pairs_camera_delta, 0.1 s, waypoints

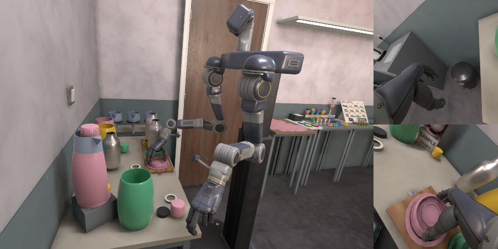R -181 221 1254, -3 97 26, -76 14 -63, 96, tips 15 -12 123, 21 105 124, 4 106 125, -12 101 122, -28 99 105. L 40 317 645, -7 95 29, 58 -20 79, 58, tips 15 -10 124, 24 -84 125, 6 -84 125, -10 -40 66, -21 -39 59. Base. Camera 635, 8 -95 -29

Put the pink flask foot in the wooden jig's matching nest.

R: position x=+0 y=+2 z=+1 rotation rx=-0.1 ry=-0.1 rz=+0.3 grip=-8 thumb thumb_x=+0 thumb_y=+26 thumb_z=+4 index index_x=-1 index_y=-12 index_z=+4 middle middle_x=+1 middle_y=-8 middle_z=+1 ring ring_x=+0 ring_y=-2 ring_z=+0 | L: position x=+0 y=+0 z=+0 rotation rx=+0.1 ry=+0.3 rz=+0.2 grip=-1 thumb thumb_x=+0 thumb_y=+0 thumb_z=+0 index index_x=+0 index_y=+0 index_z=+0 middle middle_x=+0 middle_y=-1 middle_z=+0 ring ring_x=+0 ring_y=+1 ring_z=+0 little little_x=+0 little_y=+0 little_z=+0 | base forward=+0 left=+1 turn_left=+0.0
